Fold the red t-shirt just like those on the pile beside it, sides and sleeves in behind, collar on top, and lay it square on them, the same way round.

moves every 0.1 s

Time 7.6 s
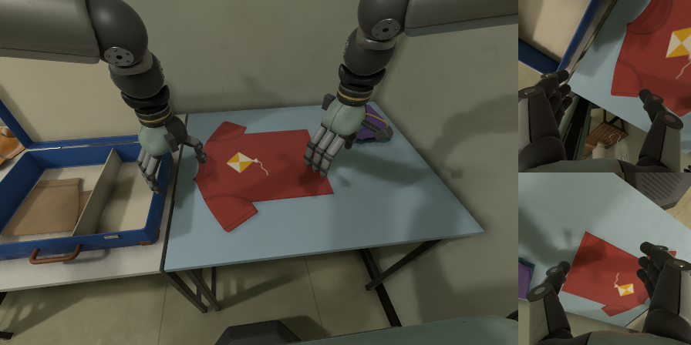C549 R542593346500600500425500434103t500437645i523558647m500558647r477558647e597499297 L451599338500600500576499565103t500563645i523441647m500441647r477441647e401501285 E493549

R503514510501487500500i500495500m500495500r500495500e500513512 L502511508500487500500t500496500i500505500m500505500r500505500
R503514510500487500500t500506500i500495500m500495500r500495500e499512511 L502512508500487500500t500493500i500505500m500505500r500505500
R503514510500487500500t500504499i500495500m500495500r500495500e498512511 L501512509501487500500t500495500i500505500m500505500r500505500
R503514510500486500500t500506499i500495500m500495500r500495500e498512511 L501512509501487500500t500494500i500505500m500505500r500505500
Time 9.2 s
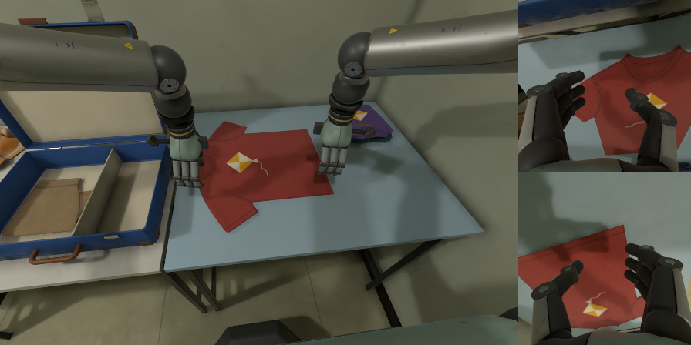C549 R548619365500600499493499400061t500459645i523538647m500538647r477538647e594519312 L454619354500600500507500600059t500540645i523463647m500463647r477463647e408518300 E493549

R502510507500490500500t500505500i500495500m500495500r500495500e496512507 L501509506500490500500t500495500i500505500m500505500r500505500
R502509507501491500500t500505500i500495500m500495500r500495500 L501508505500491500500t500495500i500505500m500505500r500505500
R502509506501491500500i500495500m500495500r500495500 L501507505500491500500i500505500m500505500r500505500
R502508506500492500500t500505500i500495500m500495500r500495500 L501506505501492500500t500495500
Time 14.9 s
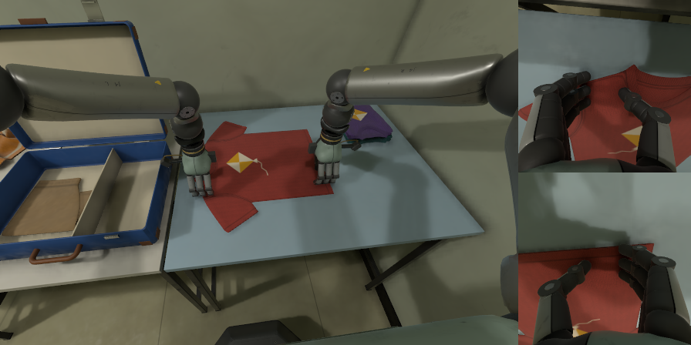C549 R548639370500600498513498401041t500470645i523529646m500529646r477529646e591535319 L455639359501600498488502599042t500530645i523471646m500471646r477471646e413533307 E493549

hold
Lt500499500
Rt500505499i500497500m500497500r500497500 Lt500494499i500502500m500502500r500502500
Rt500511497i500494499m500494499r500494499 Lt500489497i500505499m500505499r500505499
Rt500516496i500492498m500492498r500492498 Lt500486496i500507499m500507499r500507499
Rt500519495i500490498m500490498r500490498 L499500499t500483495i500509498m500509498r500509498
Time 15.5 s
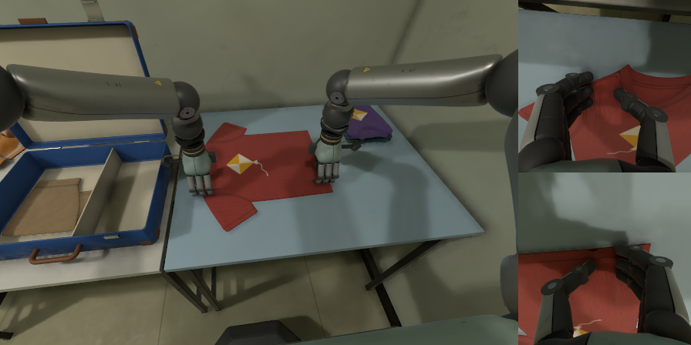C549 R548639370500600498513498401025t500480642i523523645m500523645r477523645e591535319 L455639359501600498488502599027t500521643i523476646m500476646r477476646e413533307 E493549

Rt500513496 Lt500488497i500508499m500508499r500508499
Rt500509497i500493499m500493499r500493499 Lt500491498i500507499m500507499r500507499
Rt500502500i500496500m500496500r500496500 Lt500497500
R500499499t500499502 Lt500499501i500503500m500503500r500503500
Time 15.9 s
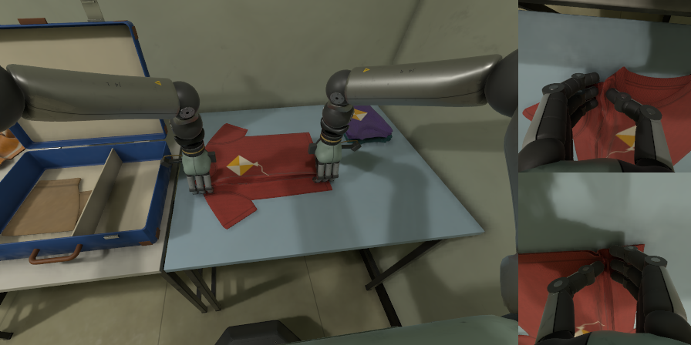C549 R548639370500600498513498401008t500489640i523516644m500516644r477516644e591535319 L455639359501600498488502599010t500511641i523484645m500484645r477484645e413533307 E493549

Rt500497503i500499501m500499501r500499501 Lt500502502i500501501m500501501r500501501
Rt500500502i500499501m500499501r500498501 Lt500501502m500501501r500501501
Rt500500501 L500500499
Rt500504499i500496499m500496499r500496499 Lt500496499i500503499m500503499r500503499
Ri500496499m500496499r500496499 Lt500496499
Rt500507498i500495499m500495499r500495499 Lt500492497i500505499m500505499r500505499
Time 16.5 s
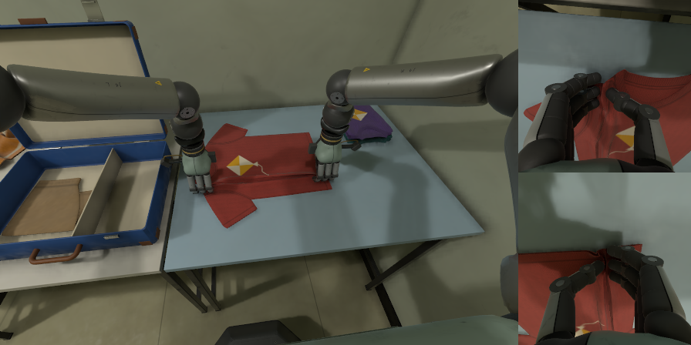C549 R548639370500600498513498401004t500491641i523512644m500513644r477512645e591535319 L455639359501600498488502599007t500510642i523486645m500486645r477486645e413533307 E493549

Li500504499m500505499r500505499
Rt500511495i500493498m500493498r500493498 Lt500488494i500507498m500508498r500508498
Rt500509496 Lt500489495i500507498m500508498r500507498
Rt500511495i500493498m500491498r500493498 Lt500488494i500507498m500509497r500507498
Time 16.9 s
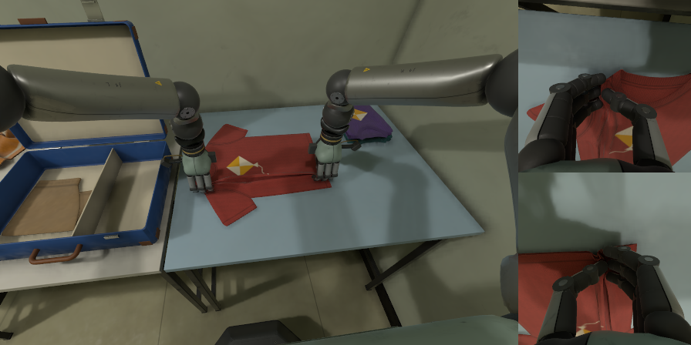C549 R548639370500600498513498401000t500496639i523507643m500512645r477507643e591535319 L455639359501600498488502599000t500504640i523494643m500487645r477492644e413533307 E493549

Lt500489495i500505499m500510497r500506498
Rt500511495i500495499m500489497r500495499 Lt500489495i500504499m500512496r500506498
Rt500510495i500496499m500488496r500495499
Rt500510495i500496499 Lt500489495i500502500m500513496r500506499
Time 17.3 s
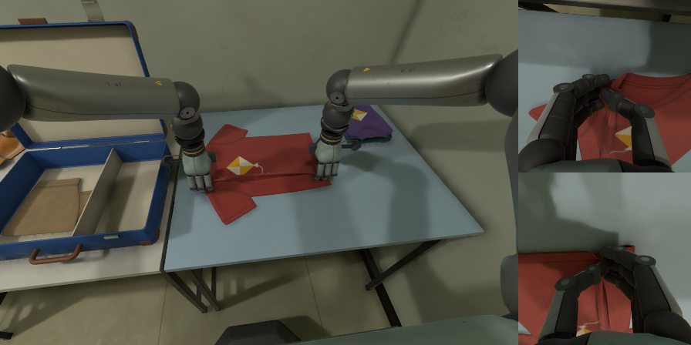C549 R548639370500600498513498401000t500499639i523502642m500511646r477504643e591535319 L455639359501600498488502599000t500502640i523498642m500486646r477494643e413533307 E493549

Rt500510495m500487495r500495498 Lt500489494i500502500m500514495
Ri500497500r500495498 Li500502500m500515495r500506498
Rt500511495r500495498 Lt500488493i500503499r500506497
Rr500495498
Rt500511494i500498499m500486495r500495498 Lr500506498
Ri500497499m500485494r500494498 Li500501500m500516494
Rt500511493
Rm500484494
Lt500488493r500506497
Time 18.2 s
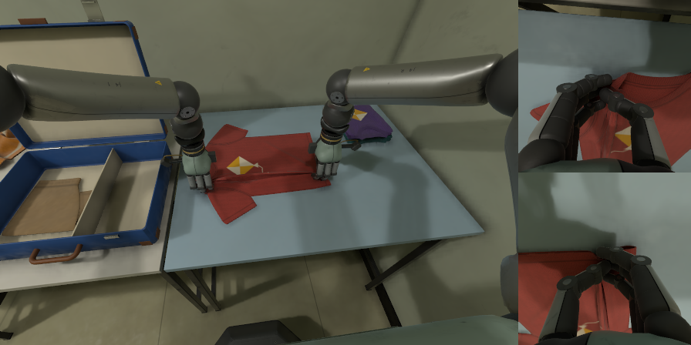C549 R548639370500600498513498401000t500500640i523497642m500511647r477502643e591535319 L455639359501600498488502599000t500502640i523501642m500487647r477497644e413533307 E493549

Rt500512493 L499500499
R500498499 L499497499
R500495499 L500494499i500501500
R500492499i500499500r500495498 L500491499t500488494
R500489498 L500489499
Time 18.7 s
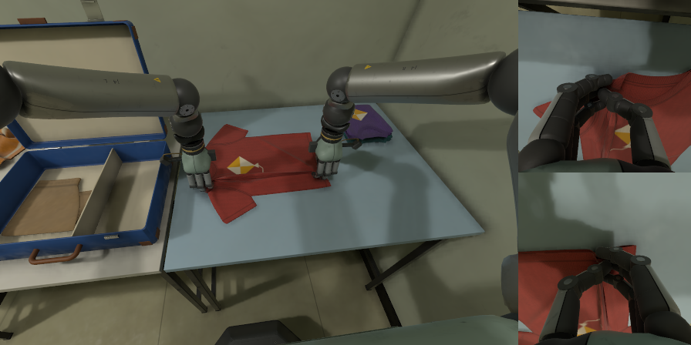C549 R548637370500600498513498401000t500501639i523497641m500511647r477500643e591534319 L455637359501600498488502599000t500499639i523502642m500486648r477497644e413532306 E493549

R500487498 L500488499i500501500m500517493
R500487499t500511494m500483494r500496499 L499488499m500518493r500506498e504491499
R500487499m500483493 L499487499t500490494i500501500e504491499
R500487499i500499500 L500487499r500507497
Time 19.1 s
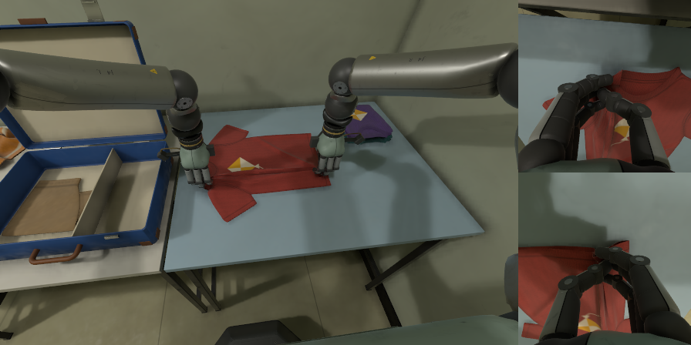C549 R548632370500600498513498401000t500502640i523496641m500511648r477499643e592531318 L455632359501600498488502599000t500498639i523502642m500486648r477497644e413528306 E493549

R500487499t500512493m500482493r500496498 L500487499t500489494i500501500m500518493
R500487500i500498500 L500488499
R500488499r500496498 L500488499m500519492r500507497
R500489499t500513492m500482492 L500489499i500501500r500507497
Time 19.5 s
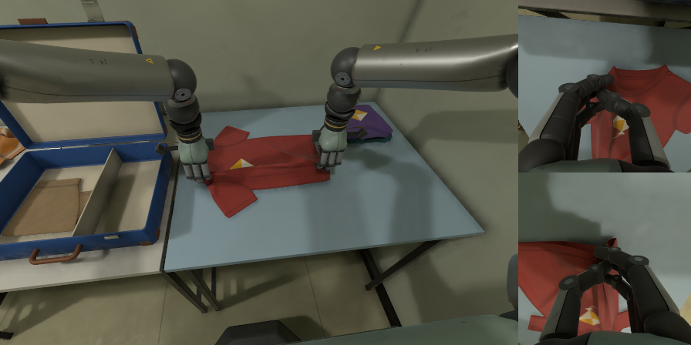C549 R549627370500600498513498401000t500502640i523495642m500511648r477498643e592529317 L455627359501600498488502599000t500496639i523503642m500488648r477501642e413525305 E493549

R500489499r500496498 L500490499t500490494i500502499m500518492
R500491499m500481492 L500492499
R500494499 L499495499
Ri500499500 L499497499i500501500m500519492
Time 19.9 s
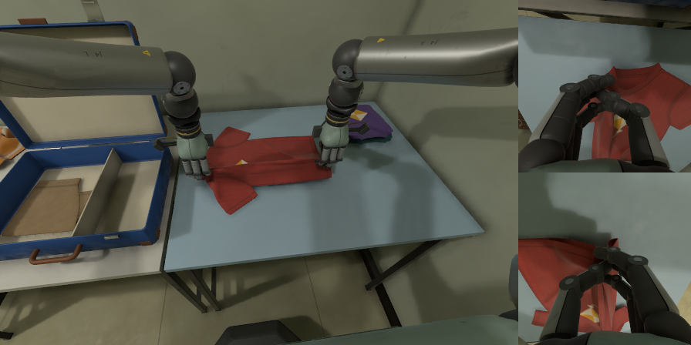C549 R549623370500600498513498401000t500502640i523494641m500511648r477498643e592527316 L455623359501600498488502599000t500496639i523505641m500488648r477503642e413523304 E493549

R500499499r500496498
hold
Lr500502499
hold
R500497499 L500497498
R500492499 L500492499
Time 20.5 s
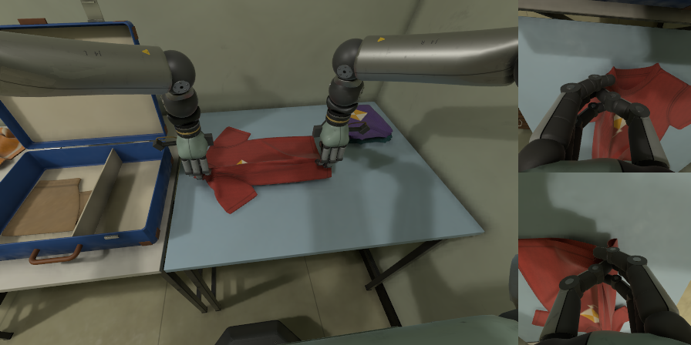C549 R549623370500600498513498401000t500502640i523494641m500511648r477497643e592527316 L455623359501600498488502599000t500496639i523505641m500488648r477504642e413523304 E493549

R501487499 L500488499
R501485498 L501486499
R501484498 L501485498
R501483499 L501484498
